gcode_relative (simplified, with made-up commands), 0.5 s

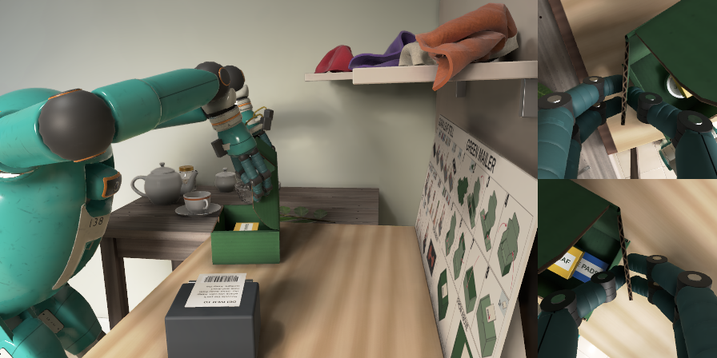R 528 -155 972, 33 16 -93, 53 -84 4, 0, tips 0 -7 144, 12 6 146, -12 8 146. L 524 86 973, 33 -16 -93, -54 -84 -5, 0, tips 0 6 144, 12 -9 145, -12 -8 146. Base. Camera 595 -1070 1192, -5 98 -21, 100 4 -4

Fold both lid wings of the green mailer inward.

T1 G91 G1 X11.4 Y29.4 Z-16.2 A9.9 B-11.3 C-31.9 S0.3
T2 G91 G1 X9.6 Y-14.8 Z-16.4 A-10.2 B-11.3 C32.4 S0.2
